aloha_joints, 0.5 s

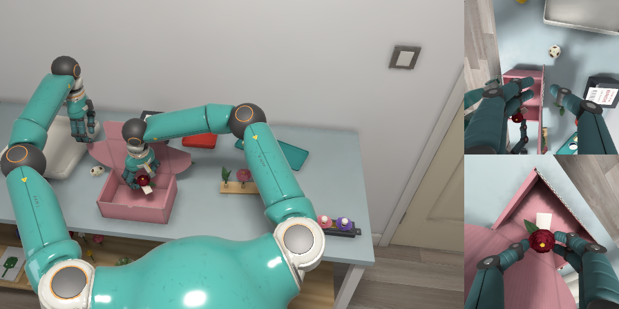R joints 127 27 -93 81 -79 71 143, 514 97 141, 18 7 -98, -44 90 -1, 35, tips 0 -26 146, 12 27 147, -12 24 146. L joints 118 49 -77 46 -82 102 4, 646 239 241, -1 0 -100, 94 -34 -1, 24, tips 0 21 146, 12 -20 147, -12 -20 147. Torso joints 427. Base. Camera -336 1 1068, 68 -15 -71, -22 -97 0
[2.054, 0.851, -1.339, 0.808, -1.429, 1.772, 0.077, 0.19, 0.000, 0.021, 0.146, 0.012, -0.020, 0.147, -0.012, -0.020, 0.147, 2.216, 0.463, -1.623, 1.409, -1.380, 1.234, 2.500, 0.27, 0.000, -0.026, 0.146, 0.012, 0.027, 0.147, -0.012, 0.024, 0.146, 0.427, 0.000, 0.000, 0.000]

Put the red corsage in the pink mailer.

[2.053, 0.850, -1.339, 0.805, -1.429, 1.771, 0.076, 0.19, 0.000, 0.022, 0.146, 0.012, -0.020, 0.147, -0.012, -0.020, 0.147, 2.193, 0.457, -1.637, 1.405, -1.403, 1.210, 2.500, 0.15, 0.000, -0.021, 0.144, 0.012, 0.021, 0.146, -0.012, 0.022, 0.146, 0.427, 0.000, 0.000, 0.000]
